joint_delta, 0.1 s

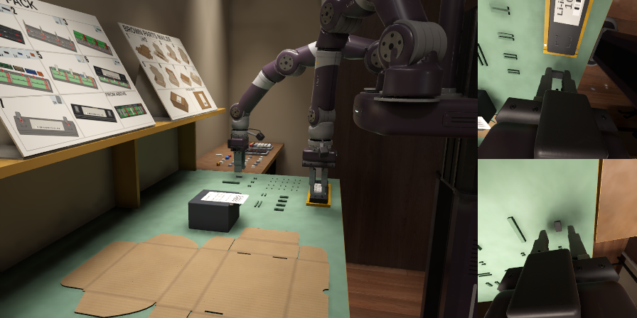R joints 18 75 20 42 0 42 -16, 555 -350 42, 0 0 -100, -3 -100 0, 41. L joints -53 29 64 82 -1 6 -40, 241 -46 63, 0 1 -100, -100 5 0, 23. Torso joints 810. Base. Camera 225 1053 384, 23 -95 -21, -97 -23 1

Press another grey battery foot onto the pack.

R501507496493503503500500 L500500500500501500500491 B500500500
